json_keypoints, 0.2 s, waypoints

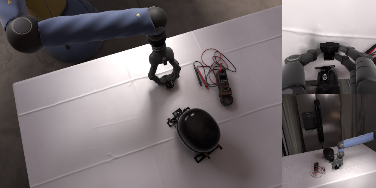R 963 -331 788, 40 -26 -88, 66 75 8, 47, tips 0 -36 176, 15 39 178, -15 29 177. Camera 1042 -761 1827, -14 28 -95, 89 45 0
{"arm": {"points": [914.7, -300.4, 893.2, 940.5, -356.3, 784.9, 984.6, -306.0, 790.2], "thumb": [0.0, -35.9, 175.6], "index": [15.2, 38.8, 177.7], "middle": [-15.2, 28.6, 176.7]}}

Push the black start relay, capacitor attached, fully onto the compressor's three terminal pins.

{"arm": {"points": [913.9, -300.0, 892.5, 945.5, -351.0, 785.3, 979.8, -311.3, 789.5], "thumb": [0.0, -1.7, 162.1], "index": [15.2, 6.8, 168.8], "middle": [-15.2, 6.7, 169.3]}}
